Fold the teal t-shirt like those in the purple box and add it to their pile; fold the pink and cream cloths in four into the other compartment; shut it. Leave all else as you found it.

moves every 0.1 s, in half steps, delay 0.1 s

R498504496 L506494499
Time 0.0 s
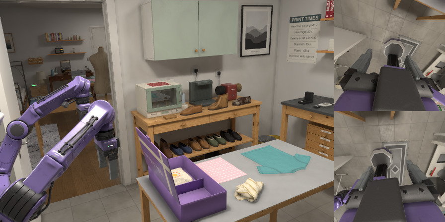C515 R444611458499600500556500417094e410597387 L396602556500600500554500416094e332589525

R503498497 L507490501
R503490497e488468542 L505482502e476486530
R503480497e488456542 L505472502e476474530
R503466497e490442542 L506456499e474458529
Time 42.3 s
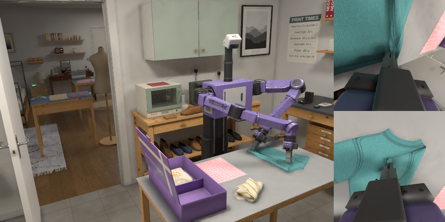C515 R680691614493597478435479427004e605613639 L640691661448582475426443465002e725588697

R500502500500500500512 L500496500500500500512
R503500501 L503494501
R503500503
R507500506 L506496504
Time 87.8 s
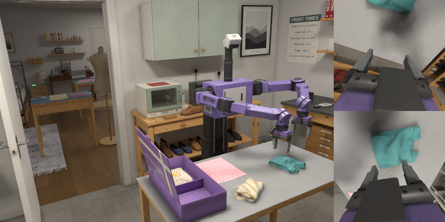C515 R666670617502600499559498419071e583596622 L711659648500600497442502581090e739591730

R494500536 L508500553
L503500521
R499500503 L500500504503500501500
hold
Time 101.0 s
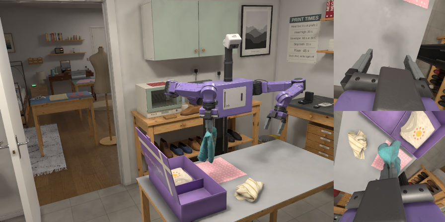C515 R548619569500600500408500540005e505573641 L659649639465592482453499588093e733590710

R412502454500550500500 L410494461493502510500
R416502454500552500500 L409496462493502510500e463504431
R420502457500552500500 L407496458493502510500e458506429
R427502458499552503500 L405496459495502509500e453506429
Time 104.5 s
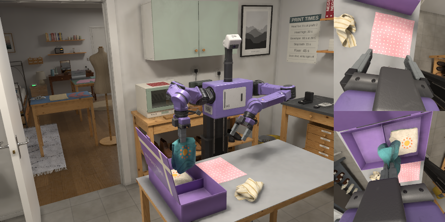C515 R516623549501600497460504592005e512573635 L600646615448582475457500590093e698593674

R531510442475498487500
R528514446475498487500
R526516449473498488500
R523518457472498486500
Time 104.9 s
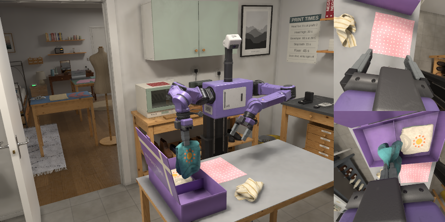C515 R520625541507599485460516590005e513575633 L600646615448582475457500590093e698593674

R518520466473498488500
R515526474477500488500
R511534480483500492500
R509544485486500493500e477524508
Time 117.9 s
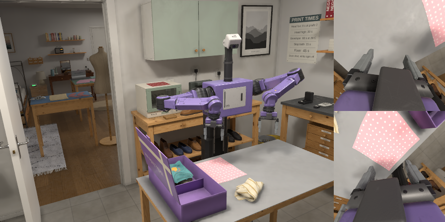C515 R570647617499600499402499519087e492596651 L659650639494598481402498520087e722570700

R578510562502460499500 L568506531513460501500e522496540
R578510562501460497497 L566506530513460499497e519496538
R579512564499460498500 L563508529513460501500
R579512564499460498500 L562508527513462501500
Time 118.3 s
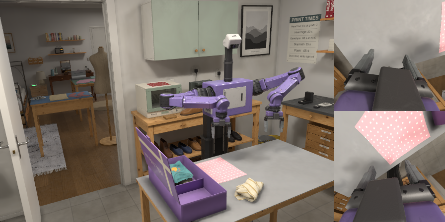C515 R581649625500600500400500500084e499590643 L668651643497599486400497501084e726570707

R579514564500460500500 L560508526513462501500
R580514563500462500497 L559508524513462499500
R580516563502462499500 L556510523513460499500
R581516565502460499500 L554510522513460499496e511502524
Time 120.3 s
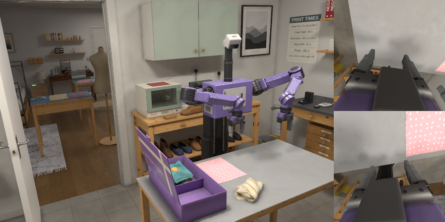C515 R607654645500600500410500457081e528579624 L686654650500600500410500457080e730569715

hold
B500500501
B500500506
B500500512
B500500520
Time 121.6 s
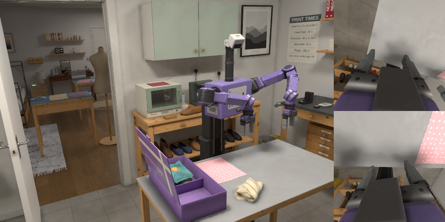C515 R631654650500600500426500433081e559579608 L705654676500600500425500433080e729569748

L501500502 B500500569
B500500573
B500500577
B500500580
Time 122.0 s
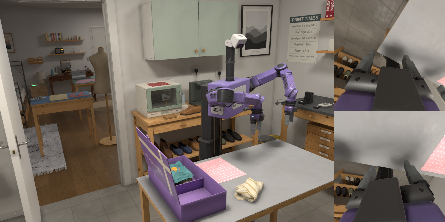C515 R648654658500600500442500419081e586579601 L714654700500600500441500419080e723569775

B500500582
B500500584
B500500587
B500500588
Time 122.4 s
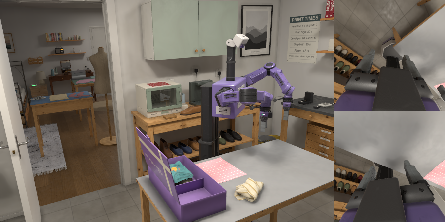C515 R664654671500600500463500407081e618579601 L719654728500600500463500407080e708569802

B500500589
B500500589
B500500588
B500500587
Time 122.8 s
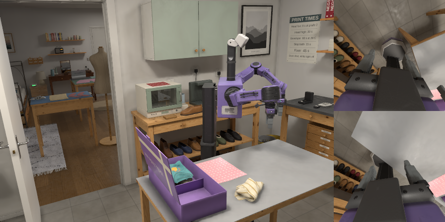C515 R676654686500600500485500401081e651579609 L716654754500600500485500401080e686569827

B500500586
B500500585
B500500582
B500500579
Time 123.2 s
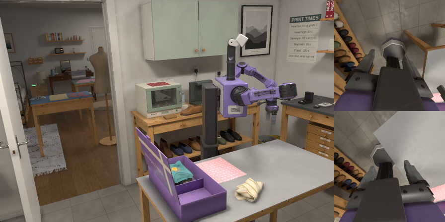C515 R685654708500600500513500401081e679579624 L705654784500600500513500401080e660569844

B500500576
B500500573
B500500569
B500500564
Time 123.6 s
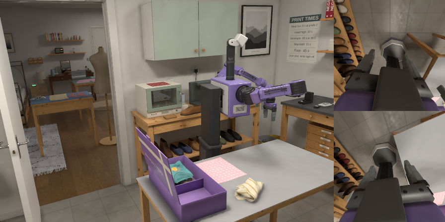C515 R688654723500600500531500405081e700579643 L694654802500600500531500405080e634569853

B500500558
B500500553
B500500548
B500500543
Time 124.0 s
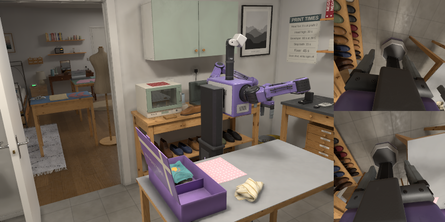C515 R688654737500600500546500411081e713579659 L681654815500600500546500411080e614569857

B500500537
L502500499 B500500530
R501500497 B500500524
B500500518
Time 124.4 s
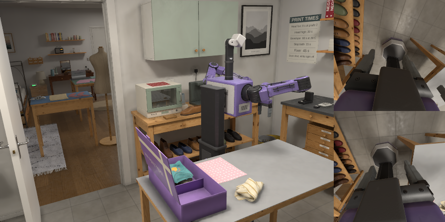C515 R687654745500600500555500416081e719579669 L672654823500600500554500416080e602569857

L501498497 B500500511
B499500504
B493500500
B481500500
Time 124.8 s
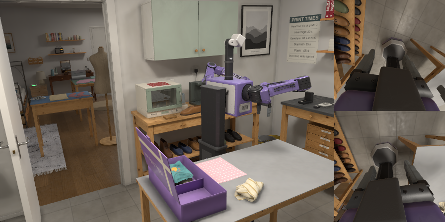C515 R687654746500600500556500417081e719579671 L671654823500600500556500417080e599569857

B467500500
L493496494 B454500500
B445500500
B438500500
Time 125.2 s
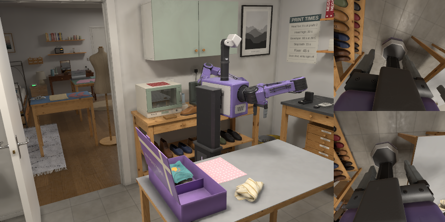C515 R672654736500600500556500417081e704579662 L656654814500600500556500417080e585569847

B436500500
B437500501
B441500501
B448500501
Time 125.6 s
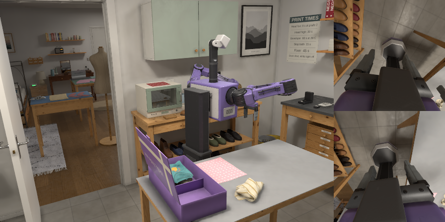C515 R647654720500600500556500417081e682579648 L631654798500600500556500417080e562569833

B458500500
B470500500
B484500500
B496500498
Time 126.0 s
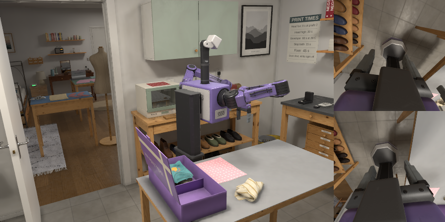C515 R637654714501600500556500417081e671579640 L621653791500600500556500417080e551569826

R506502504 B501500494
B501500487
B500500479
B500500472
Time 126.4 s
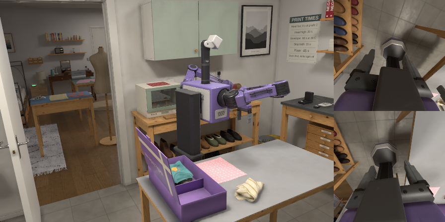C515 R639654712500600500552500415081e669579637 L626654789500600500552500415080e555569826

B500500467
B500500461
R503502501 B500500455
R502500499 L502500499 B500500449
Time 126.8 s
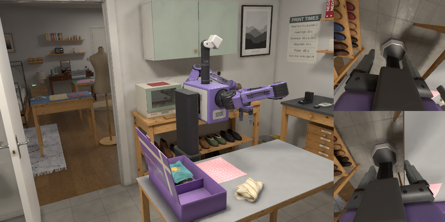C515 R639654703500600500543500410081e661579624 L635654782500600500543500410080e569569825

B500500444
B500500439
B500500434
L502500499500502500500 B500500430
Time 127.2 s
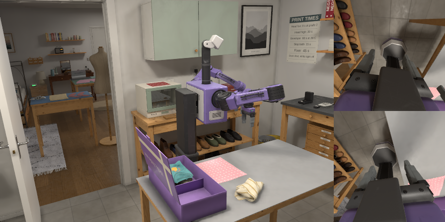C515 R638654685500600500524500403081e647579607 L650654764500600500524500403080e591569820

B500500426
R499500498 B500500423
B500500420
B500500417
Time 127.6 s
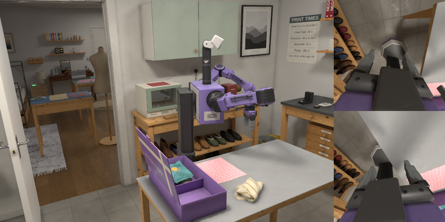C515 R634654669500600500505500400081e624579588 L661654744500600500504500400080e617569809

B500500415
B500500413
B500500412
B500500411
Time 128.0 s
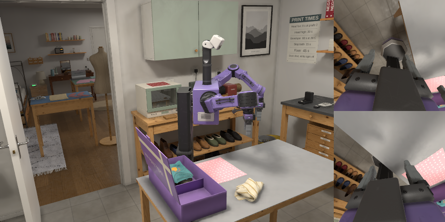C515 R623654648500600500477500403081e594579574 L669654712500600500476500403080e643569790

B500500412
B500500412
B500500413
B500500414
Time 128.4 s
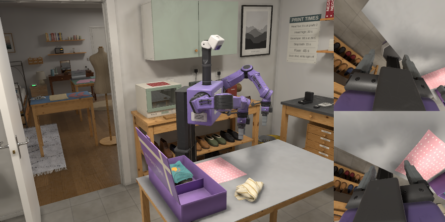C515 R607654632500600500453500412081e561579569 L669654682500600500452500412080e663569764

B500500417
B500500419
B500500422
B500500425
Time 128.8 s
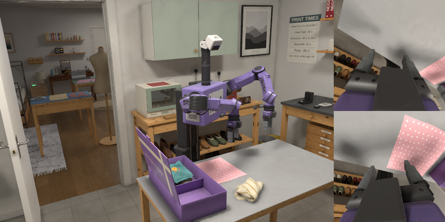C515 R590654622500600500434500425081e530579571 L662654656500600500433500426080e676569737

B500500430
B500500434
R501500502 B500500439
B500500444
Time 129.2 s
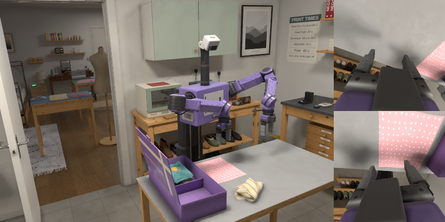C515 R575654617500600500421500439081e505579578 L652654637500600500420500440080e681569712

B500500449
L501500502 B500500454
B500500460
B500500467
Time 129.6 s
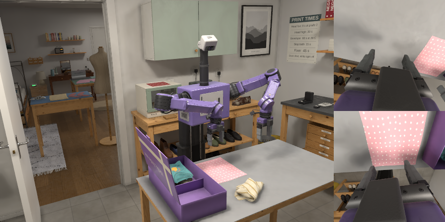C515 R565654615500600500414500449081e489579586 L644654626500600500414500450080e681569695

L501500502 B500500474
B500500480
R503500501 B500500486
L503500501500498500500 B500500493
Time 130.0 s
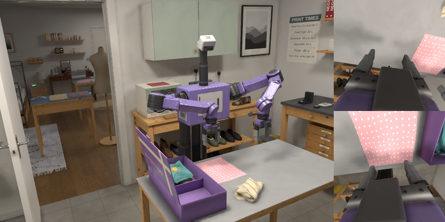C515 R560654614500600500411500455081e482579590 L639654620500600500410500456080e681569687

hold
hold
L501500502
hold
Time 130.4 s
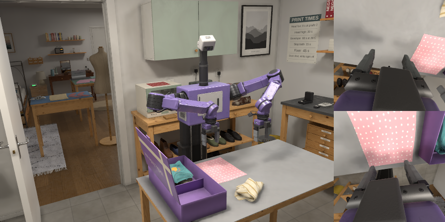C515 R560654614500600500411500455081e482579591 L639654621500600500411500455080e681569687

hold
hold
R516510473500500500493 L481510522500500500494
R533520446500502500486 L460520544500502500488
R548530426e533520485 L442530561e502500504
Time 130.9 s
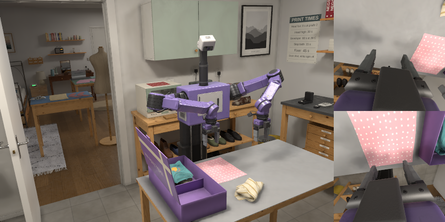C515 R563656610500600500411500455067e484579590 L636655624500600500411500455068e681569687

R553534422500502500494e541524484 L432536563500502500494e499502494
R555536427500502500500e545526482 L427538558500502500500
R558538433499502498494e550524484 L423540554501502502493
R557540442499502498500e553526485 L423542549501504502500
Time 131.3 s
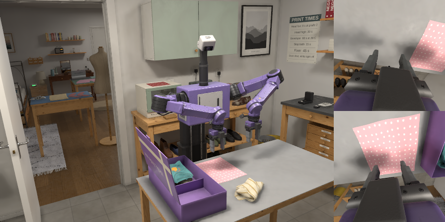C515 R570661599499600500410500456055e491583587 L626661633501600500410500456055e680569685

R558542448499502498494 L420544546501504502494
R561544460 L414546538
R565548469499502498493 L405548533500500500494
R575552477 L393552526e438514394
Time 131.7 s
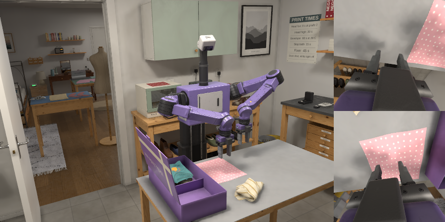C515 R579668592500600501410500457042e500587585 L613668639500600500410500457043e675569675

R583556485499500498494 L384554521501500502494
R587558494e595542502 L381556513499500503500
R588558500499500498494e590546506 L385558507499500503493
R580556504e583546509 L397558504
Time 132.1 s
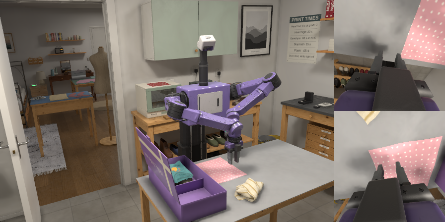C515 R592677590500600501410500457030e514593584 L595677643500600500410501457030e661572657

R568556505 L410556500
R553554505 L430556496
R540554506499500498495 L449554494498500501495
R528550505 L466550493e465544470
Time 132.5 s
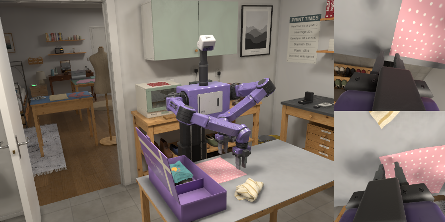C515 R602687590500600500410500457025e524599586 L582687643500600500410500457025e649579647

R519544504 L476546495
R512536503 L486538498
R507528501e506522504 L493528499
R503520501500500500500 L497520499
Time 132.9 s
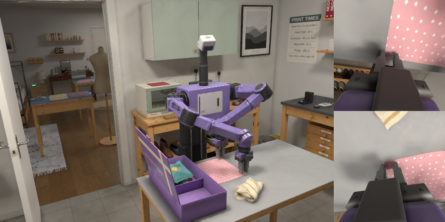C515 R604692590500600500410500457025e527603587 L580692642500600500410500457025e645585644

R500514500 L499514498
hold
R497504499500500500497 L497504499500500500496
R495504498500500500506
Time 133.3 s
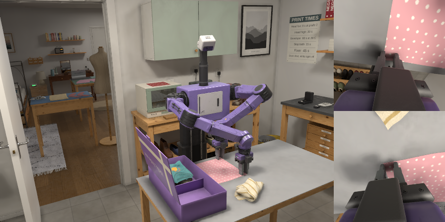C515 R604694590500600500410500457021e528604587 L580694642500600500410500457021e645586643

R495504498500500500505 L495504498500500500497
R494504496
R494504496500500500497 L495504498500500500496
L497504497
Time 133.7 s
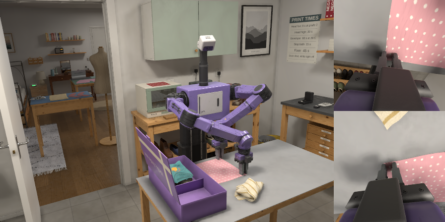C515 R604694590500600500410500457015e527604587 L579694642500600499410500457015e644586643

R494504496500500500497 L496504495500500500496
R491504495 L494504496
R491504495 L491504495
R491504495
